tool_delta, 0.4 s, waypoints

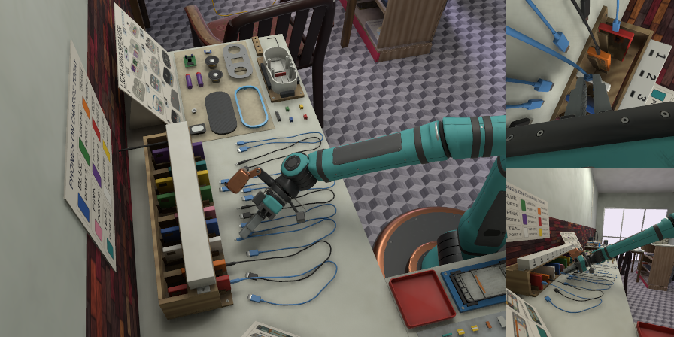R -49 1054 559, -68 39 -62, 8 -81 -59, 11. Camera 1964, -2 81 59, 100 3 0

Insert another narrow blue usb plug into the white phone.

R490496518476507558489
